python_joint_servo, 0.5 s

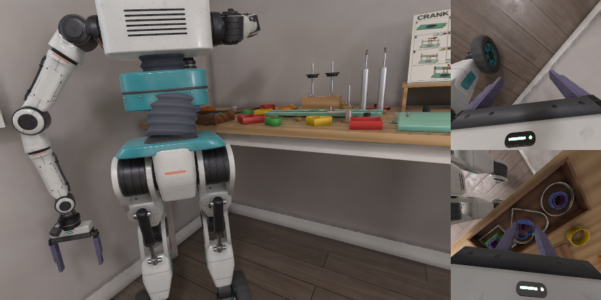R joints 104 33 -108 125 -86 75 0, 335 -102 893, 0 0 -100, 100 -1 0, 47. L joints -6 40 -77 49 12 -9 69, 40 401 361, 0 0 -100, 0 100 0, 128. Torso joints 344. Base. Camera -868 -26 988, 95 -17 -26, -20 -98 -7
right.servo_j([1.809, 0.571, -1.877, 2.181, -1.505, 1.313, 0.008])
right.gripper.move(0.047)
left.servo_j([-0.110, 0.695, -1.351, 0.853, 0.204, -0.155, 1.202])
left.gripper.move(0.128)
torso.move(0.344)
base.move(0.000, 0.000, 0.000)

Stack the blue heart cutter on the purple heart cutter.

right.servo_j([1.760, 0.554, -1.913, 2.166, -1.569, 1.286, 0.027])
right.gripper.move(0.042)
